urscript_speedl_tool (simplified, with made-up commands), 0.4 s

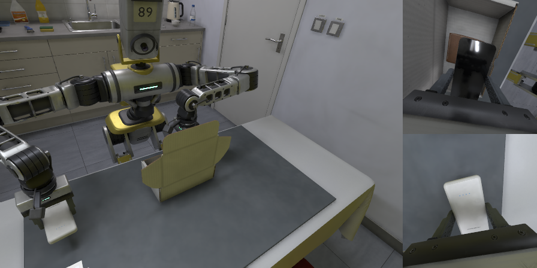R -358 581 354, 0 100 0, -78 0 -62, 68. L -16 541 631, 1 100 1, -56 0 83, 73. Base. Camera 1412, 5 59 80, 100 -8 0

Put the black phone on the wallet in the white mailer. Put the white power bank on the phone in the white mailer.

right: speedl(in_tool([0.000, 0.000, 0.000, 0.00, 0.00, 0.00]), a=5)
right: rq_move(123)
left: speedl(in_tool([0.078, -0.022, 0.142, 0.00, 0.00, 0.00]), a=5)
left: rq_move(111)
set_base([0.000, 0.000, 0.000])
